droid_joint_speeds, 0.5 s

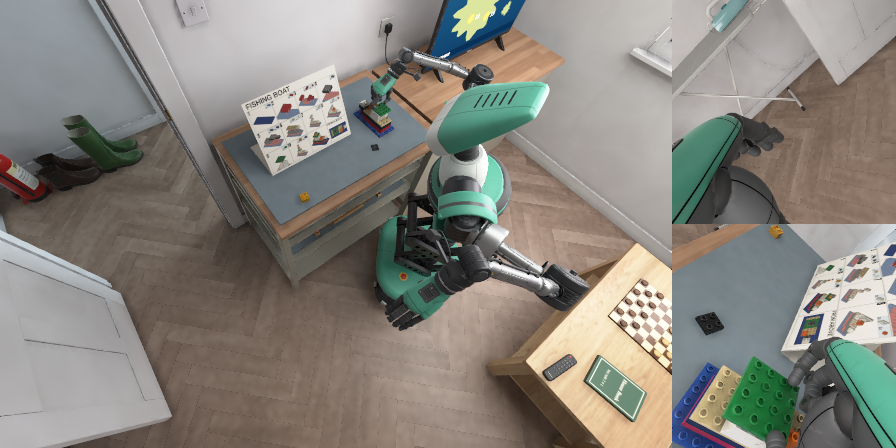R joints 113 115 -86 121 117 -72 -42, 376 -405 112, 2 1 -100, 69 72 2, 28, tips 15 17 110, 16 78 110, 6 43 69, -10 40 61, -21 40 56. L joints 95 145 -43 131 104 -83 33, 245 501 266, 0 1 -100, -77 -64 0, 96, tips 15 12 123, 21 -106 124, 4 -106 125, -13 -107 122, -28 -104 102. Torso joints 146. Base. Camera 436 716 1054, 4 -46 -88, -99 -16 4

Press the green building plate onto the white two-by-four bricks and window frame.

[-0.05, -0.05, -0.01, 0.00, -0.08, 0.01, 0.04, 0.94, 0.002, 0.012, -0.008, 0.002, -0.011, -0.007, 0.000, 0.000, -0.008, 0.000, 0.003, -0.006, -0.002, 0.002, -0.008, -0.02, -0.02, 0.01, -0.01, 0.00, 0.00, 0.01, 0.00, 0.000, 0.000, 0.000, 0.000, 0.000, 0.000, 0.000, 0.000, 0.000, 0.000, 0.000, 0.000, 0.000, 0.000, 0.000, -0.002, 0.000, 0.000, -0.002]
